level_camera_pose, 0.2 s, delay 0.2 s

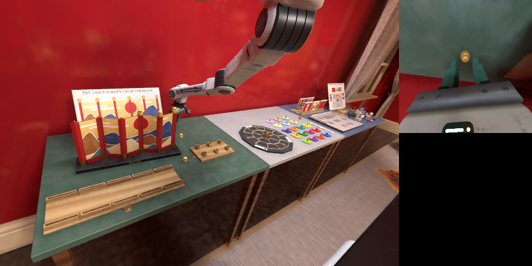R -99 529 1103, -17 98 11, -54 1 -84, 34. Base. Camera 570, 6 47 88, 99 -13 0
R475632526483598511446501416034 B500500500

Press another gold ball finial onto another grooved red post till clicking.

R476635525482598511446499416034
